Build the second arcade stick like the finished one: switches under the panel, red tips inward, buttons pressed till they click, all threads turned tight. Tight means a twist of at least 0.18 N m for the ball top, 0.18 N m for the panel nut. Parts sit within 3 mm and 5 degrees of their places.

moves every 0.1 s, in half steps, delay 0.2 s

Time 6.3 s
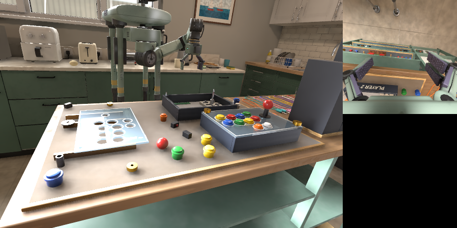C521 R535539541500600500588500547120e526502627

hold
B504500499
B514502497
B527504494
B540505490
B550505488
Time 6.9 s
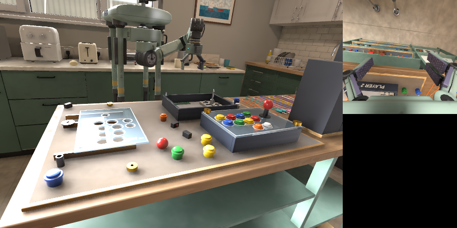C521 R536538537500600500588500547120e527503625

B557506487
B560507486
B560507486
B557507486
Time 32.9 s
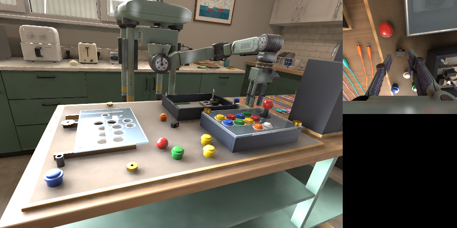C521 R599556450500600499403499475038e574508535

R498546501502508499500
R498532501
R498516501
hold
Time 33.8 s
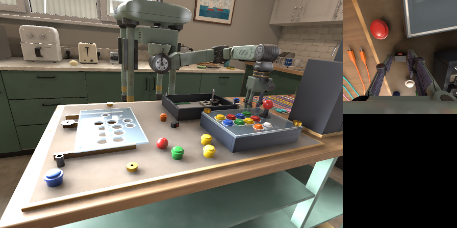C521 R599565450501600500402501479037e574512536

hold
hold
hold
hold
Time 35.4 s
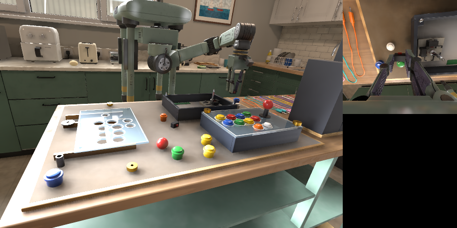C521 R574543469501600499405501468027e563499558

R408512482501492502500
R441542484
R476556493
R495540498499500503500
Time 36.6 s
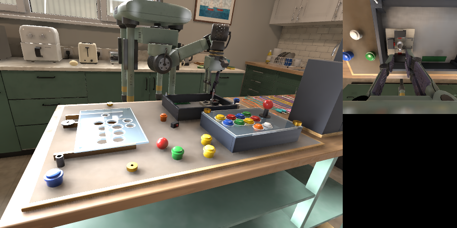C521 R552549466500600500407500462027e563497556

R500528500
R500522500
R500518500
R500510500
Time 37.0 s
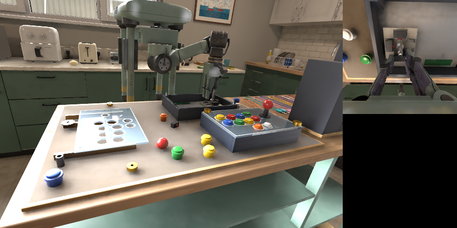C521 R552556467500600500408500462027e564499556

hold
hold
R499506503
R497504504
R496502502
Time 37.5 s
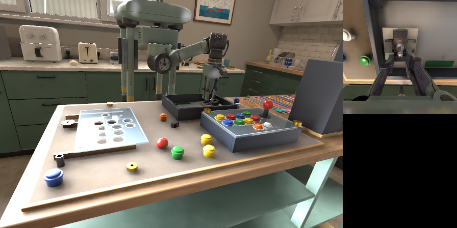C521 R552557467500600499408500462027e564500556

R497502499
hold
R500500496
R503500496
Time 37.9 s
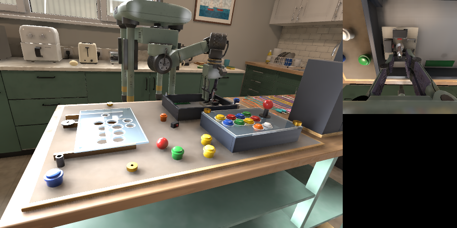C521 R552558467500600500408500462027e564500556

hold
R504500498
R504500500
R504500503
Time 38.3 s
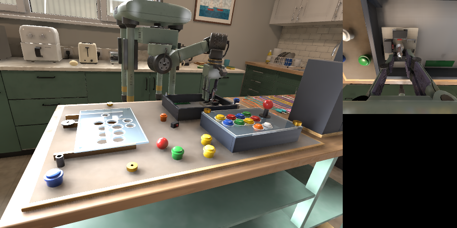C521 R552558467500600501408500462027e564500556

R499500503
R500502500
R499506498
hold
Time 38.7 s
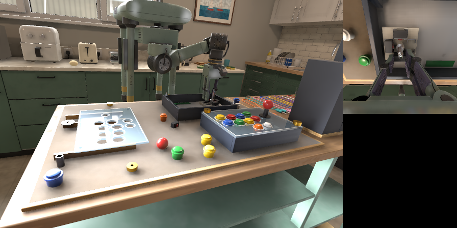C521 R552558467500600500408500462027e564500556

hold
hold
R500502500500500500511
hold
hold
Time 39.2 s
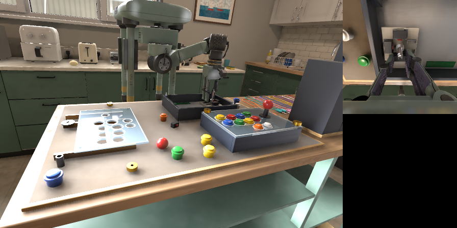C521 R552559467500600500408500462027e564500556

hold
hold
hold
R500482500
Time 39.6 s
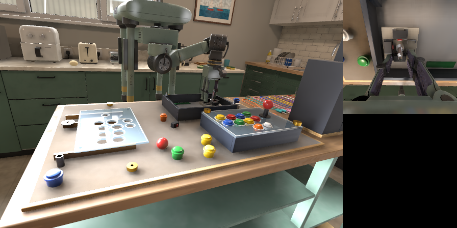C521 R552559467500600500408500462038e564500556

R500452500
R497426495
R492414486500498500500
R474426462500494500500e514482447
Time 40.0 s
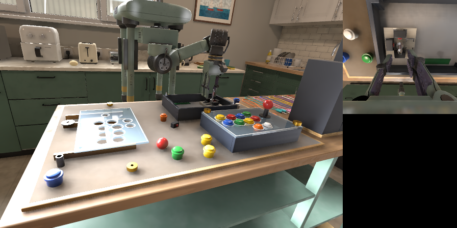C521 R552552467500600500408500462038e564498556

R449460428501488502500e531492406
R434492404501484502500e538502377
R430512401502482499500e525494375
R427522401500482500500e518502370
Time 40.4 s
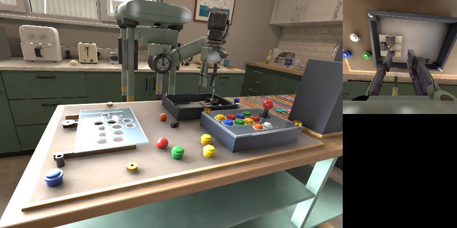C521 R544539455500600500410500456038e566493545

R426524399498482501500e509510367
R428526398498482501500e497510369
R428526398497482499500e490520369
R429526400497482499500e479516375
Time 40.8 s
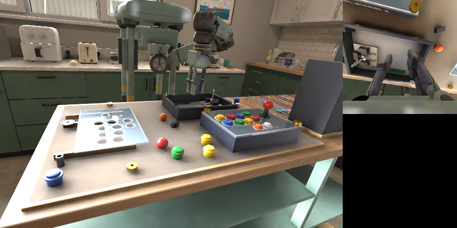C521 R529543433500600501417500444038e570494516

R430526401498482501500e464504385
R439534413498484501500
R457546439497488499500
R476542465
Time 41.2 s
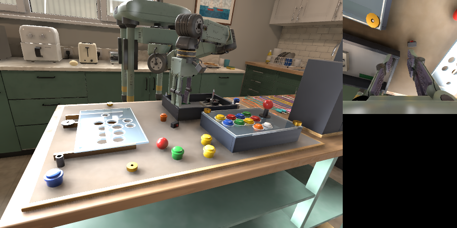C521 R513549412500600501425500434038e565496489

R491522487498498501500
hold
hold
R502502499
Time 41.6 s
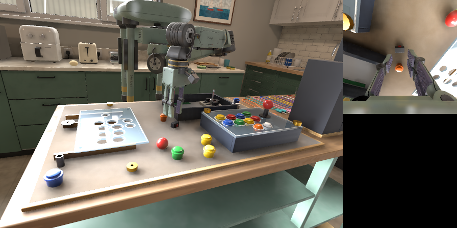C521 R509556406500600501428500430038e561498479

hold
hold
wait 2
R498524501500492500500
R496546502500486500500
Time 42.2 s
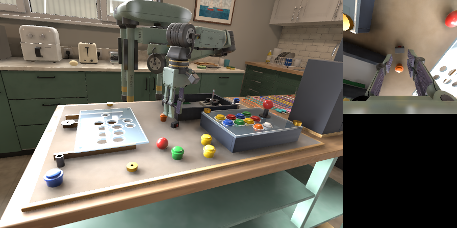C521 R509556405500600500428500430038e561498479

R496546502500490500500
R498532501
R500516500
R500506500
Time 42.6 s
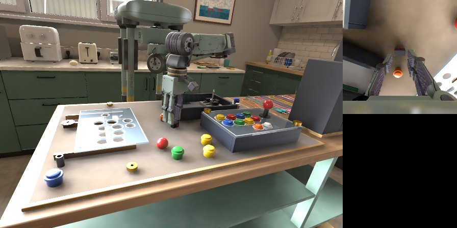C521 R509564406500600500433500426038e562501478

hold
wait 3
R500498500
R498498501
hold
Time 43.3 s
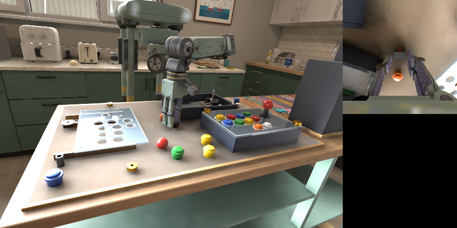C521 R509565406500600500433500426038e562501478

hold
hold
R501500502500500500479
hold
hold
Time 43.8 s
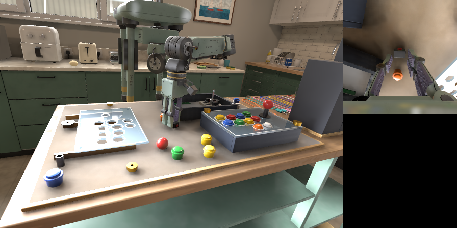C521 R508565406500600500433500426038e562501478

hold
hold
hold
hold
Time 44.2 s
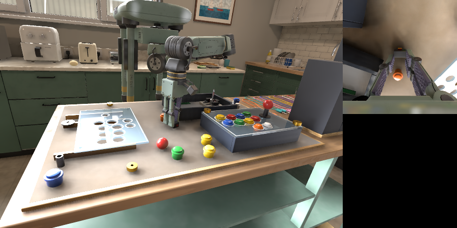C521 R508565406500600500433500426027e562501479

hold
R500488500
R500468500
R504444503499496498500e497482506
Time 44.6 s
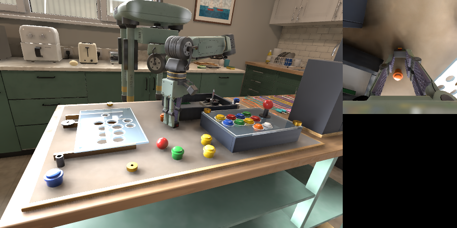C521 R508565406500600500433500426027e562501479

R509424513501490497500e505498509
R526430536502478499500e516492537
R551460568501458502500e529486578
R567482589500444500500
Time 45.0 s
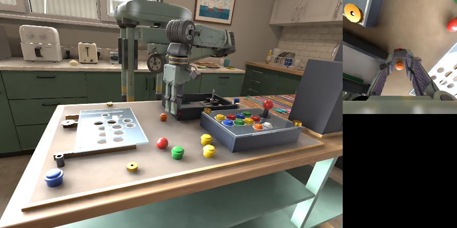C521 R510551408501600500437500422027e562499480

R572494598500438500500
R569500597503440501500
R571500596503438501500
R572500598503438501500
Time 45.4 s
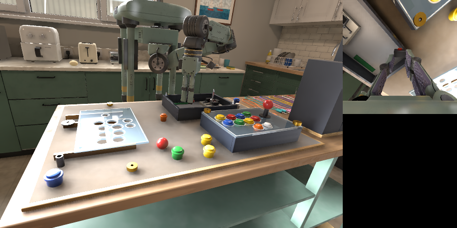C521 R524548427501600499474499403027e569495502

R572500598502438499500e492500627
R563502586502444499500
R553506571503454501500
R534508545503472501500
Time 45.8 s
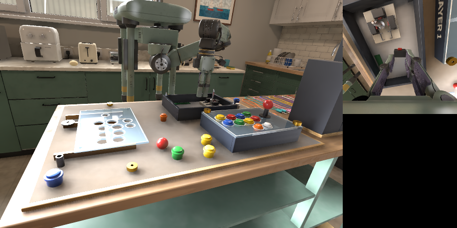C521 R540548449501600499520499402027e569494530

R514506522500486500500
hold
hold
hold
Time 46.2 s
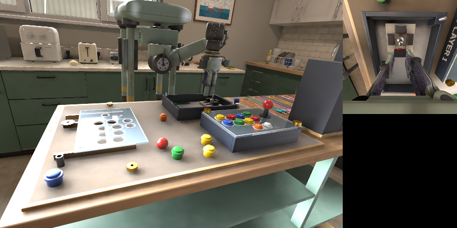C521 R545549457500600500538500408027e567495545

R501518497502502499500
R500534496
R499536498500502500500
R500530500
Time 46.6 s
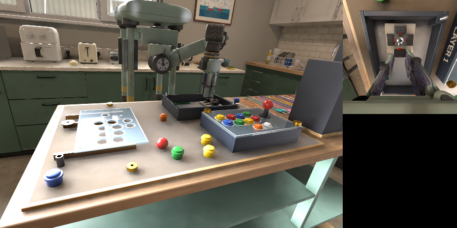C521 R545552456501600501537501407027e567496543

R500520500
R500512500
hold
R500502500
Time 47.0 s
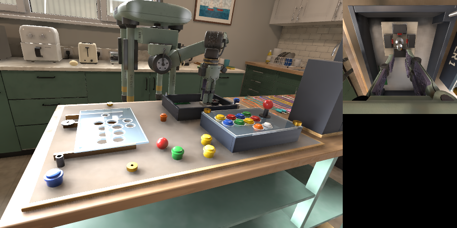C521 R545557456501600500537500407027e568497543

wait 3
R497502499
R499502498
R501502497
R504500498
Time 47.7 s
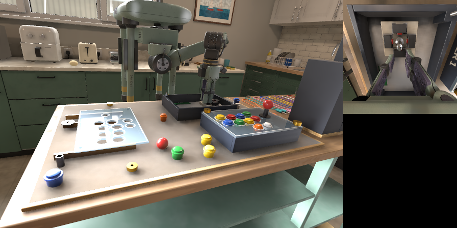C521 R545557456501600500537500407027e568497543

R504500500
hold
R504500503500500500500
R502500504
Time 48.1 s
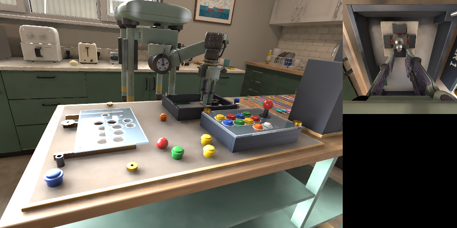C521 R545558456500600501537501407027e568498543

R499500503
R498498501
R497498499
R499500498
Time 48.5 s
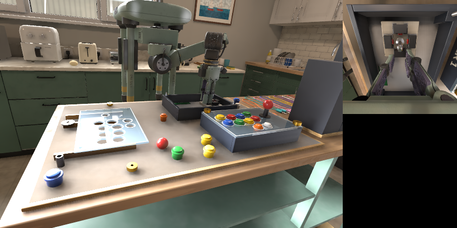C521 R545558457500600500537500407027e568498544

R502500499
hold
hold
hold
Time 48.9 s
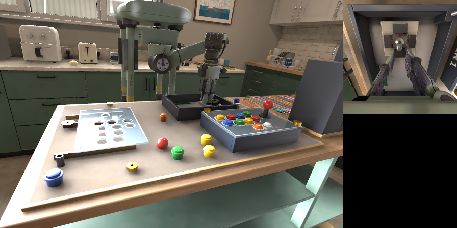C521 R545558456500600501537501407027e568497543

R500504500
R500508500
R500506500
R500502500
hold
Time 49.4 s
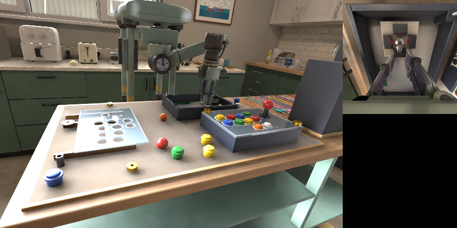C521 R545558456500600501537501407027e568498543

hold
R500502500500500500511
hold
R500500500
hold
R500482500
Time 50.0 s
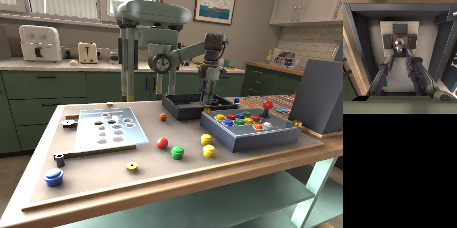C521 R545559456500600501537500407034e568498543

R500454500
R492450493500516500500
R473472480500546500500e513508466
R458490468500572500500
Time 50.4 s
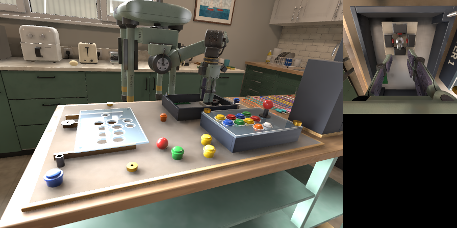C521 R545552456500600500536500407038e567495543

R452498462500586500500
R449498462500590500500
R447496461501592502500
R448496463501592502500
